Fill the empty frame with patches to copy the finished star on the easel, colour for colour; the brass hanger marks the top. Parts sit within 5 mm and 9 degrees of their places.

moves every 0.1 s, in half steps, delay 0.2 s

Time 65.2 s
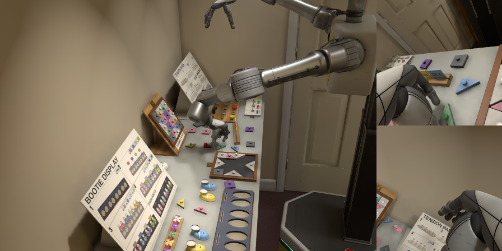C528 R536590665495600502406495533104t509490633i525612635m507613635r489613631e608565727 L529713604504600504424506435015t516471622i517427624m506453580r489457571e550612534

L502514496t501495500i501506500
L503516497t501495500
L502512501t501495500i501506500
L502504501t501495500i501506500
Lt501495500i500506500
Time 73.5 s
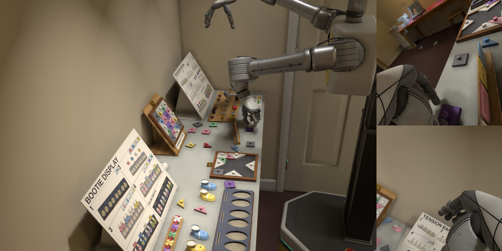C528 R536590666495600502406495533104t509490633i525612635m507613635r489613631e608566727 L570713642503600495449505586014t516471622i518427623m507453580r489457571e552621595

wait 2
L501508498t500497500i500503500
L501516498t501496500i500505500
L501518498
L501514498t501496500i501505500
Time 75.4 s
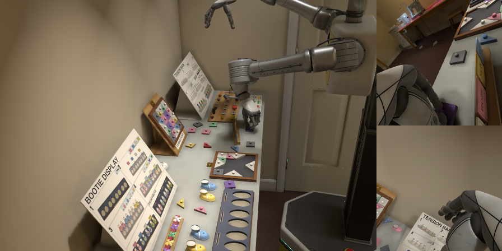C528 R536590666495600502406495533104t509490633i525612635m507613635r489613631e607566727 L570714641503600495449505586000t518462622i519439623m507453576r489457567e552620594

L505464417
L501474392499498497500m500500501e477470407
L494486378e481474396
L483494377498498499500r500500501e489478395
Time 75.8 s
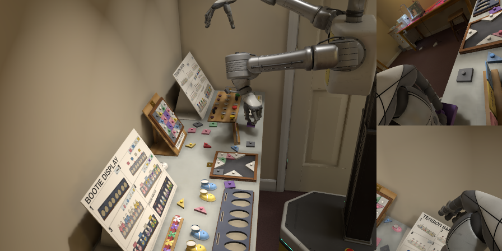C528 R536590666495600501406495533104t509490633i525612635m507613635r489613631e608566727 L571704628502600496449505586000t518462622i519439624m507453574r489456566e547612578

L473500380i500502499e496480394
L463500384
L451498390498498499500m500500501
L438500395
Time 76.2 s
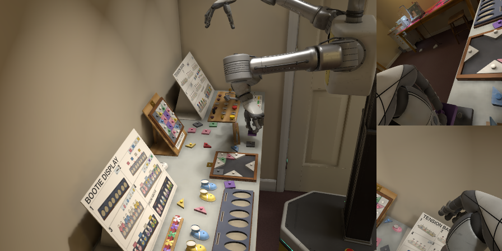C528 R536590666495600502406495533104t509490633i525612635m507613635r489613631e608566727 L566703603503600496448505585000t518462622i519439624m507453574r489456567e545607555

L429504402
L423508410e514488443
L420512422e511492459
L428516439499498502500e508504477
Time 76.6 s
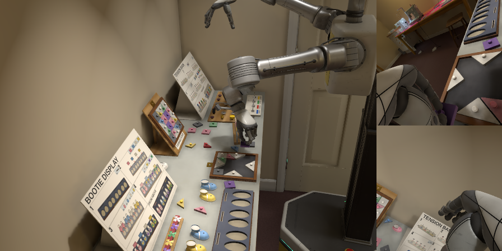C528 R536590665495600502406495533104t509490633i525612635m507613635r489613631e608566727 L552704581504600496448505585000t518462622i519438624m507453575r489456567e549603537

L451522462
L473524482
L491516496
hold
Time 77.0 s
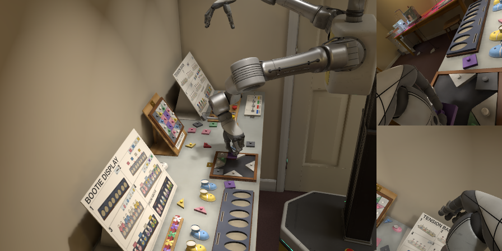C528 R536590665495600502406495533104t509490633i525612635m507613635r489613631e607565727 L539708569504600496447506584000t518462622i519438624m507453575r489456567e550605533

hold
hold
hold
hold
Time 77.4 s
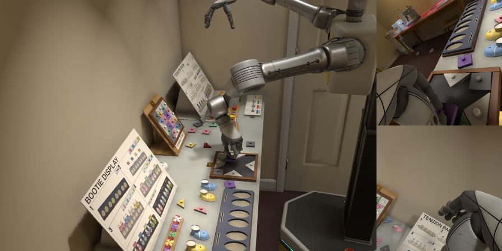C528 R536590665495600502406495533104t509490633i525612635m507613635r489613631e607565727 L538710569503600496447506584000t518462622i519438624m507453575r489456567e550605533

L501498503
hold
L503496503
hold
hold
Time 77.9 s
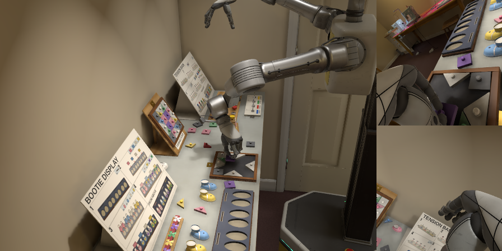C528 R536590665495600502406495533104t509490633i525612635m507613635r489613631e607565727 L538710569503600496447506584000t518462622i519438624m507453575r489456567e550605533

hold
L503506497500502500500
L504514495
L503516497
L502514501499502502500
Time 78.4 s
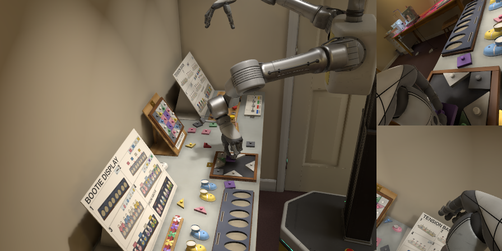C528 R536590665495600502406495533104t509490633i525612635m507613635r489613631e607565727 L538711568504600496447506585000t518462622i519438624m507453575r489456567e550606533

L501512503
L501508503
L501506503
L501504503
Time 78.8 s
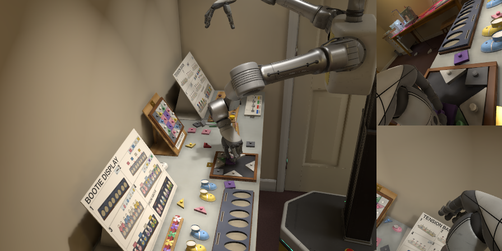C528 R536590665495600502406495533104t509490633i525612635m507613635r489613631e607565727 L538714569503600495448506585000t518462622i519438624m507453575r489456567e550608534

hold
L502500501
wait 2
L502498501t500499500i500501500
Lt500500501i500501500
Lt500501500i500499500
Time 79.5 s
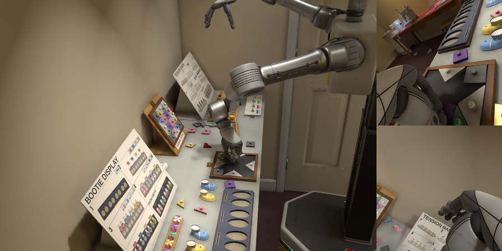C528 R536590665495600502406495533104t509490633i525612635m507613635r489613631e607565727 L538715569503600495448506585001t517463622i519438624m507453575r489456567e550609535

hold
Lt500502500i500499500
L502494501t500502500i500498500
L504476502t499506500i499494500
L507458503t499508500i499490500m500500502r500501502
L528452512500506500500t499506500i499493500r500501503
L549458528500514500500t500502500m499500504r500500503
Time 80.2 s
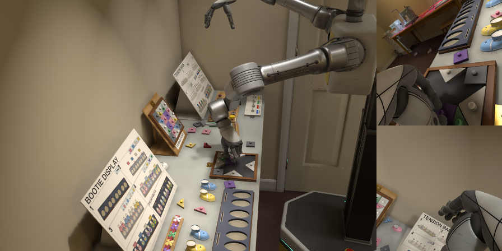C528 R535590665495600502406495533104t509490633i525612635m507613635r489613631e607565727 L538712569503600495448505585007t517467622i518433624m507453575r489456567e550606533

Re499504497 L574468551500524500500r500500502e490486533
L590478574499532497500r500500502e482498562
L588492594499534497500e479520589
L574508606498534499500e480532607
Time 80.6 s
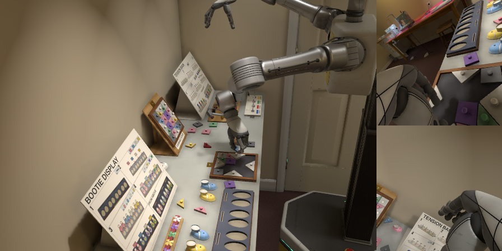C528 R536590665495600502406495533104t509490633i525612635m507613635r489613631e608566727 L550704577502600495460505592014t516471622i518428624m506453579r489456570e548603539

L558522608500532500500e487542616
L541528596501528498500e496544605
L524534567501518498500e503542575
L511536535502510501500e504532541
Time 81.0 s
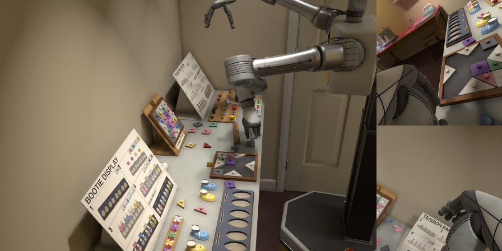C528 R536590666495600502406495533104t509490633i525612635m507613635r489613631e608565727 L564707599501600494484506598014t516471622i518428624m506453580r489457571e545611562

L504524511502504501500
hold
hold
hold
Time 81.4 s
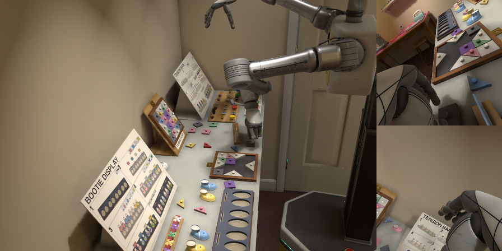C528 R536590666495600502406495533104t509490633i525612635m507613635r489613631e608565727 L566713606501600494490506599014t516471622i518428624m506453580r489457571e546615568

L502498501
hold
L501504498t500496500i500504500
L501512498t501495500i501505500
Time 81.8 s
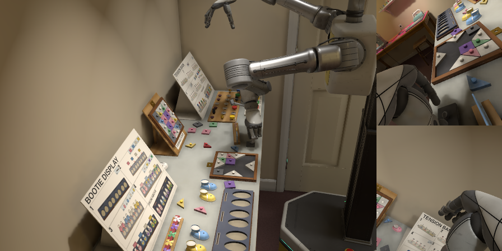C528 R536590666495600502406495533104t509490633i525612635m507613635r489613631e608565727 L566713606501600494490506599014t516471622i518428624m506453580r489457571e546615568

L501518498t501495500i501506500
L501516498t501495500i501506500
L501510498t501495500i500506500
L502504501t501495500i500506500
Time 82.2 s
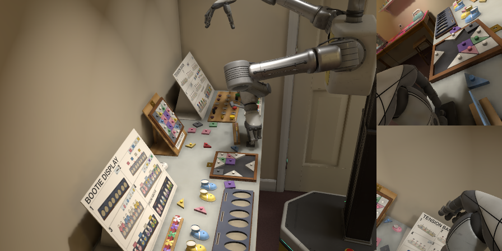C528 R536590666495600502406495533104t509490633i525612635m507613635r489613631e608565727 L566716605501600494490506599005t517465622i519434624m506453580r489457571e546617568

Lt500498500i500505500
Lt500501500i501505500
Lt500497499i500502499
Lt501494498i501504498m500500497r500500497
Li500503498
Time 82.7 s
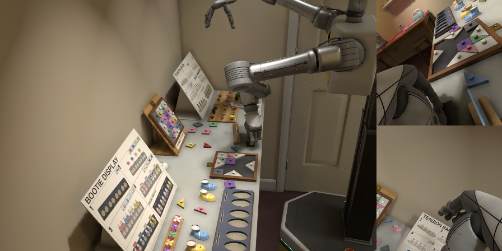C528 R536590666495600502406495533104t509490633i525612635m507613635r489613631e608565727 L566717605500600494490506599001t517463622i519439624m506454579r489457571e546618568

Lm500500496r500500497
Lm500500497r500500497
L503486499t500496499i500503499m500500497r500500497
L503462499t500497499i500502499m500499497r500499497
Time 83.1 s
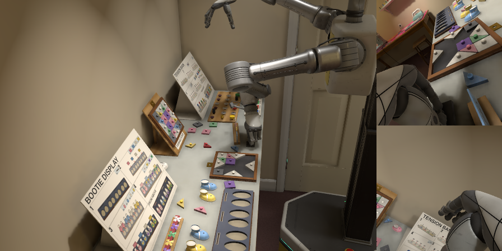C528 R536590666495600502406495533104t509490633i525612635m507613635r489613631e608565727 L566717606500600494490506599000t518462622i519439623m507453575r489456567e546618568

L498448484
L495448461i500502499m500499500
L489456430500502500500t500498500m500500501r500500501
L482468399500504500500m500500502
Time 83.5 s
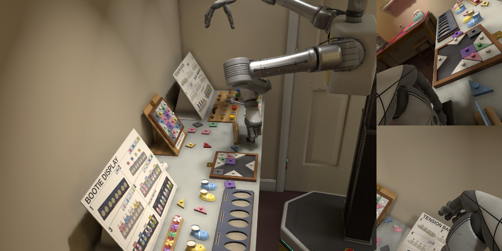C528 R536590666495600502406495533104t509490633i525612635m507613635r489613631e608565727 L565708602500600495490505599000t518461622i519438624m507452572r489456565e545610563

L479480378498504499500
L477492371498504499500r500500501
L478500369498504499500m500500501
L479504371500504500500r500500501e538472392
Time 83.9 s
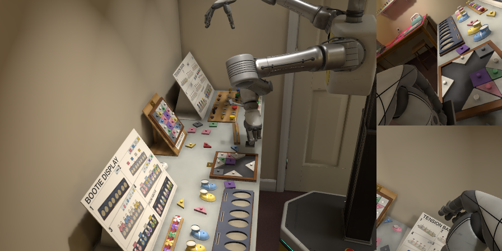C528 R536590665495600502406495533104t509490633i525612635m507613635r489613631e608565727 L560703578501600495493505600000t518462622i519438624m507453574r489456566e548603539

L480510378499504502500m500500501e541480404
L482514390499504502500
L487520414497504501500
L492524449m500500501
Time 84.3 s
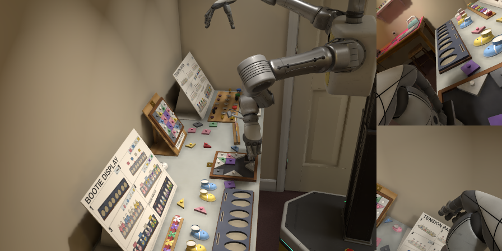C528 R536590665495600502406495533104t509490633i525612635m507613635r489613631e608566727 L555706551501600495497505600000t518462622i519438624m507453575r489456567e557598516

L496520479
hold
L502500501
hold
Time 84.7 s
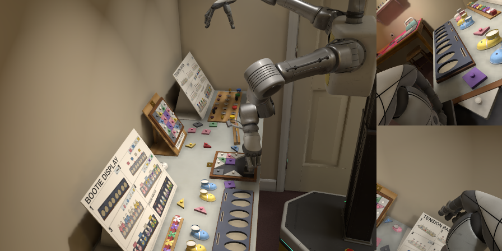C528 R536590665495600502406495533104t509490633i525612635m507613635r489613631e608566727 L554710544501600494497506600000t518462622i519438624m507453575r489456567e559600512

hold
L500506500500498500500
L498514499500496500500
L497516501
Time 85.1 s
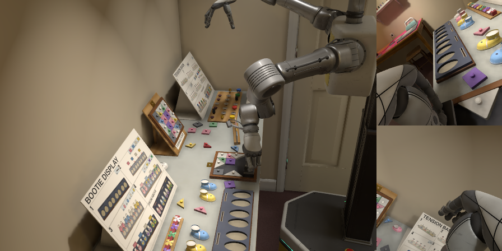C528 R536590665495600502406495533104t509490633i525612635m507613635r489613631e608566727 L554710544501600494497506600000t518462622i519438624m507453575r489456567e559600512

L502514501
L504510500
L504508500
L503506499
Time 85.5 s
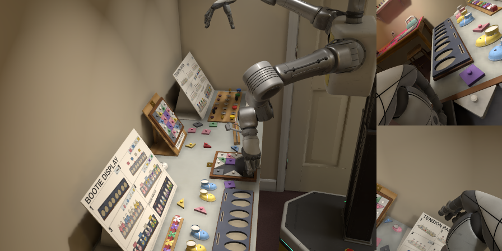C528 R536590665495600502406495533104t509490633i525612635m507613635r489613631e608566727 L553714544501600494496506600000t518462622i519438624m507453575r489456567e559603513

L503504499
hold
L504500502
hold
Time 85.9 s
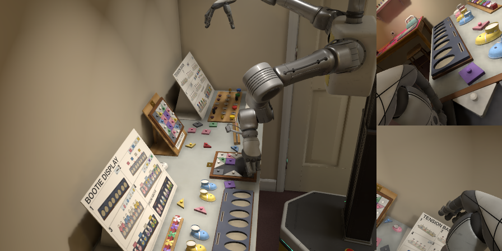C528 R536590665495600502406495533104t509490633i525612635m507613635r489613631e608566727 L554715543501600494496506600000t518462622i519438624m507453575r489456567e559603513

hold
L502498501t500499500i500501500
Lt500501500i500501500
Li500499500
Lt500501500
Lt500501500i500498500
L502494501t500502500
L502476501t499506500i499494500
L501458507500496500500t499508500i499492500m500500502r500501502
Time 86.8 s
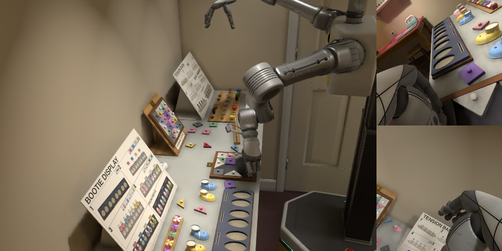C528 R536590665495600502406495533104t509490633i525612635m507613635r489613631e608566727 L554715543501600494496506600003t517463622i519436624m507453576r489456567e559603513

L493452525500484500500t499506500r500501503
L481458549500468500500m500500502r500501503
L468468580500448500500m500500503r500500502
L457476606500432500500r500500502
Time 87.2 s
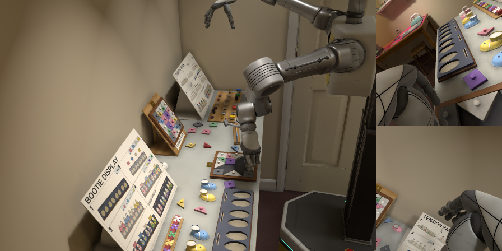C528 R536590665495600502406495533104t509490633i525612635m507613635r489613631e608566727 L552706548501600495484505599014t516471622i518428624m507453578r489457570e558598515

L451486620498424499500
L452492623500420500500e460524598
L454496622501420498500e471528594
L452498621503420499500e477532590
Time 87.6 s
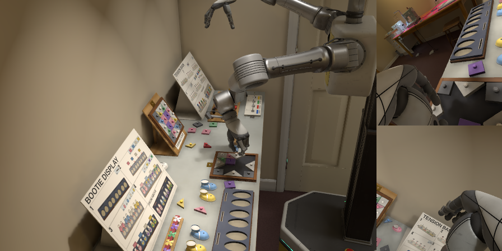C528 R535590666495600502406495533104t509490633i525612635m507613635r489613631e608566727 L542703572503600495436506576014t516471622i518428624m507453580r489457571e550600533

L452500621502420501500
L452498621502420501500
L452498621502420501500
L451500620502422501500e497534577
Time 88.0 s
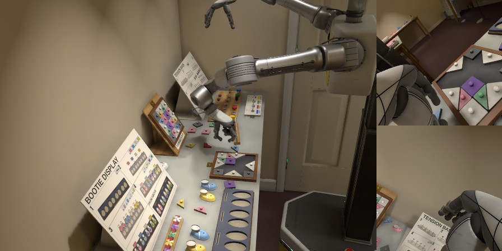C528 R536590665495600502406495533104t509490633i525612635m507613635r489613631e608565727 L531703598506600498404506528014t516471622i518428624m507453580r489457571e546607550

L451500618502420501500e500530576
L453498619501420503500e503530569
L454498617501420503500e505528565
L452502617503420503500e507522566
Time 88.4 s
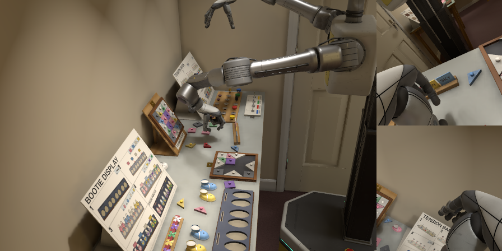C528 R536590666495600502406495533104t509490633i525612635m507613635r489613631e608565727 L520703623506600500405506470014t516471622i518428624m507453580r489457571e546613566

L451506618503420503500
L452512617503422503500
L456520607503426503500
L462528593503436503500
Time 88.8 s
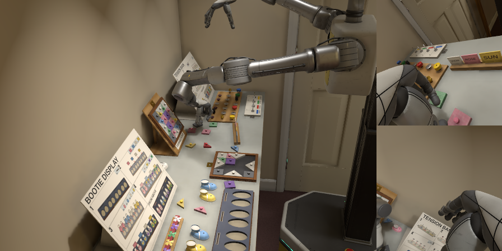C528 R536590666495600502406495533104t509490633i525612635m507613635r489613631e608565727 L510705649505600503436505423014t516471622i518428624m507453580r489457571e548617579

L478536562503456503500
L490538533503476503500
L495524511
L502508501501496503500
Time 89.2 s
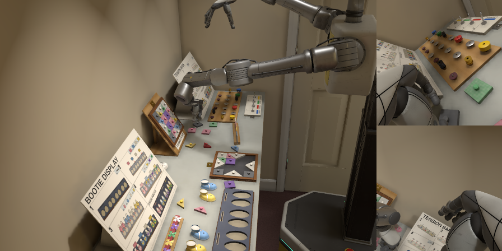C528 R536590666495600502406495533104t509490633i525612635m507613635r489613631e608565727 L504712663503600505465506406014t516471622i518428624m507453580r489457571e552624590

hold
hold
hold
hold
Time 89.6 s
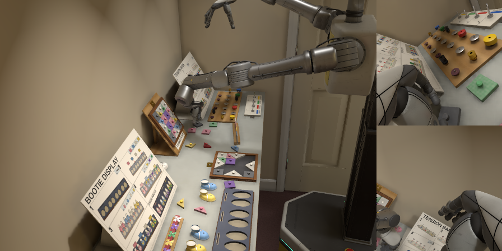C528 R536590666495600502406495533104t509490633i525612635m507613635r489613631e608565727 L503713664502600505467506406014t516471622i518428624m507453580r489457571e552625591

L506496496
L509496495
hold
hold
hold
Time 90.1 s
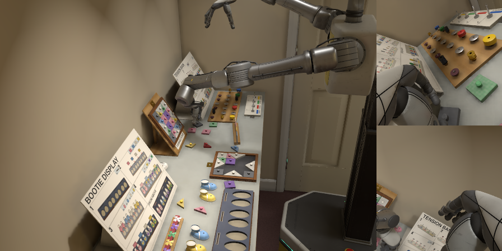C528 R536590666495600502406495533104t509490633i525612635m507613635r489613631e608565727 L504713664502600505467506406014t516471622i518428624m507453580r489457571e551624589

L502506494t500499500i500501500
L501514492t501496500i501505500
L503516493t501495500
L505512498t501495500i500505500
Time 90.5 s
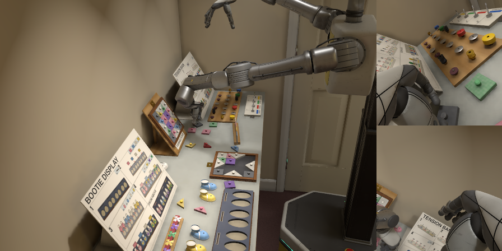C528 R536590666495600502406495533104t509490633i525612635m507613635r489613631e608565727 L503715663502600505467506406012t516470622i518429624m507453580r489457571e552626590

L508506497t501495500i500505500
Lt501496500i500505500
Lt501496500i501505500
Lt501496500i501505500
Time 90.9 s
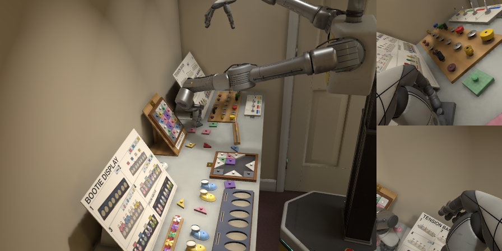C528 R536590666495600502406495533104t509490633i525612635m507613635r489613631e608565727 L503717663502600506467506406003t517463622i519436624m507453580r489457571e553628592

Lt500501500i500501500
Lt500498499i500503498m500500499r500500499
Lt500496499i500503498m500500496r500500497
hold
L505494498m500500497r500500497
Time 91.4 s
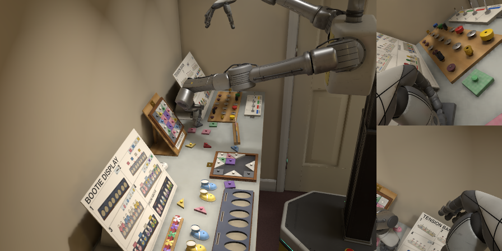C528 R536590666495600502406495533104t509490633i525612635m507613635r489613631e608565727 L503717663502600505467506406000t518462622i519438623m507453578r489457570e553628592

L505474498t500498500m500500497r500500497
L505450493i500502499m500500497r500500497
L509440473499496502500r500499498
L517446451500490500500t500499499i500501500
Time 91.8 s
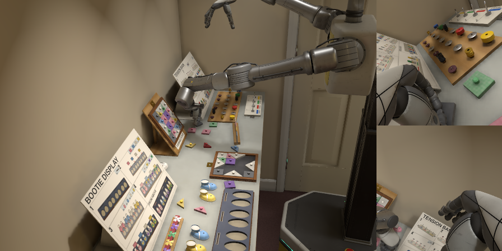C528 R536590666495600502406495533104t509490633i525612635m507613635r489613631e608565727 L503712662502600505467506406000t518462622i519438623m507453574r489457566e551624587

L528458420500484500500m500500501r500499500e475430391
L534472399501478498500r500500501e485428383
L543484390503476499500e496434383
Re495506496 L548494388501476498500m500500501e506442396
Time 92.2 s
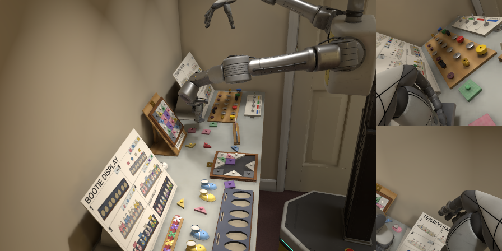C528 R536590666495600502406495533104t509490633i525612635m507613635r489613631e608565727 L508704647501600505478505403001t518462622i519437624m507453574r489456566e545607563

L551496391501476498500r500500501e513444410
L555498393498478499500e517440425
L559498397498478499500e518440442
L565498399499476497500m500500501
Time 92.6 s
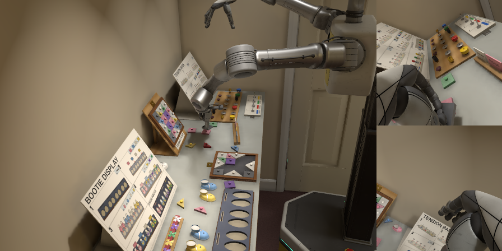C528 R536590665495600502406495533104t509490633i525612635m507613635r489613631e608565727 L518703624499600506496506400000t518462622i519437624m507453575r489456567e547592543

L568500403499476497500
L571498406498478499500
L574498408498478499500
L578500409498476499500e523472456
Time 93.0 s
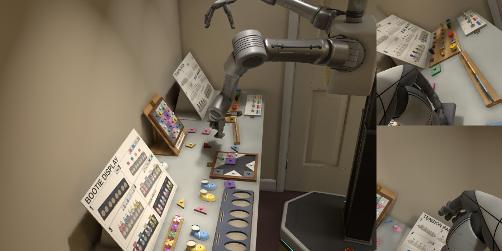C528 R536590665495600502406495533104t509490633i525612635m507613635r489613631e608566727 L532703602499600506514506401000t518462622i519437624m507453575r489456567e552579533

L583504414498476499500e524486449
L583510418498478499500e523496451
L580516425498480499500e522508455
L571520437498482499500e518518458
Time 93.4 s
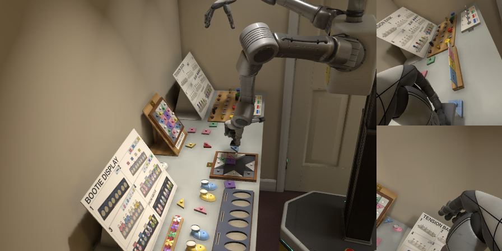C528 R536590665495600502406495533104t509490633i525612635m507613635r489613631e608565727 L549704583498600506531506405000t518462622i519437624m507453575r489456567e558575522

L550522460499488497500e509526473
L528524481501494498500e498526490
L511514494500498500500e495518502
L504504500e496506505
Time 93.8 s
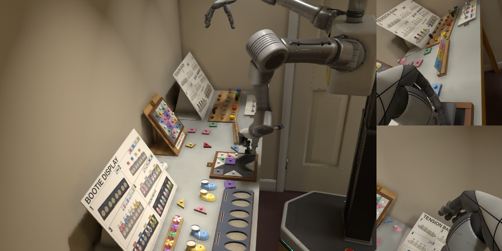C528 R536590665495600502406495533104t509490633i525612635m507613635r489613631e608566727 L560709574498600506540506409000t518462622i519437624m507453575r489456567e561579515

Le497500503
hold
hold
hold
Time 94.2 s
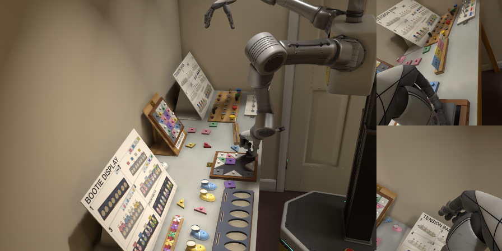C528 R536590665495600502406495533104t509490633i525612635m507613635r489613631e608565727 L560709573498600505541506409000t518462622i519437624m507453575r489456567e561580515

hold
L501498503
L498500504
hold
hold
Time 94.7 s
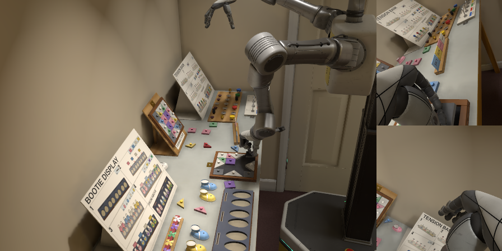C528 R536590665495600502406495533104t509490633i525612635m507613635r489613631e608566727 L560710574498600505540506409000t518462622i519437624m507453575r489456567e560580515

hold
L503504503500502500500
L504512506
L503514503500502500500
L504512502
